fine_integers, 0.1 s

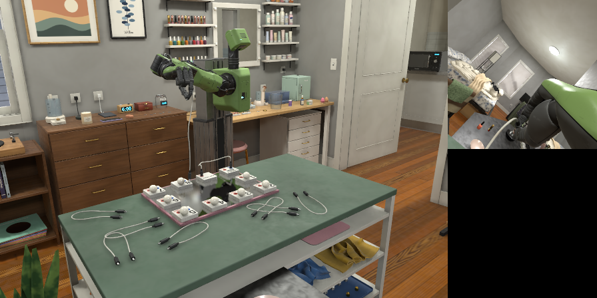R 460 -800 1242, 57 -30 -77, 77 -14 63, 1, tips 13 35 124, 16 58 125, 7 45 66, -10 42 58. Base. Camera 1314 -1674 1415, -60 74 -29, 78 62 -2
46047,-79970,124237,19587,15179,3689,84,1334,3542,12428,1591,5785,12467,684,4467,6559,-1004,4226,5829,0,0,0

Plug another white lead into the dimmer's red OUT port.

46051,-79975,124246,19587,15190,3695,0,1488,4173,12218,1692,5376,12388,679,4472,6527,-1005,4221,5771,-5,0,3
